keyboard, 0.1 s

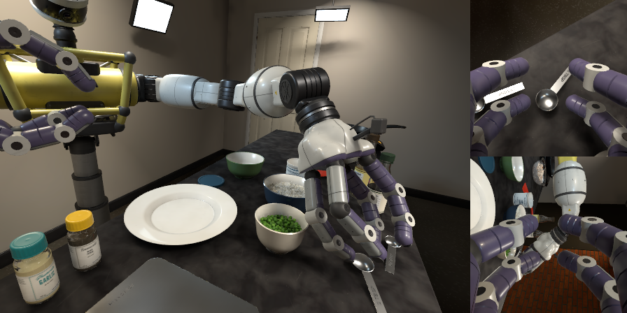R -252 43 370, 77 18 61, 14 -98 11, 27, tips 30 -26 235, 29 26 235, -29 26 235, -29 -26 235. L 264 262 335, 32 74 -58, -87 -1 -49, 54, tips 29 40 234, 29 -40 234, -29 -40 234, -29 40 234. Camera 337, 2 33 95, 100 -6 0

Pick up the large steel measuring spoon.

R> x1 L> d2 f7 s3
